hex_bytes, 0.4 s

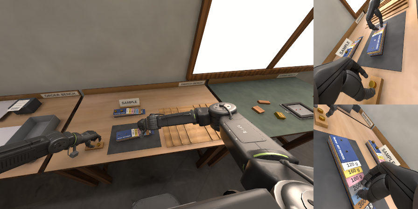R -92 598 366, -2 100 1, -68 -2 73, 12, tips 13 26 105, 17 49 104, 3 51 104, -11 54 102, -23 55 92. L -347 579 271, 0 100 0, -52 0 -85, 17, tips 13 -19 104, 13 -60 105, 5 -37 63, -8 -34 56, -18 -33 51. Base. Camera 625, 0 70 71, 100 0 0

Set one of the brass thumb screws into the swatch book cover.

800800800800800800BEE80080080080383180980880D8078008008008008008008057F68A1800800800CB8800800800800800800800800800800800800800800800800800800
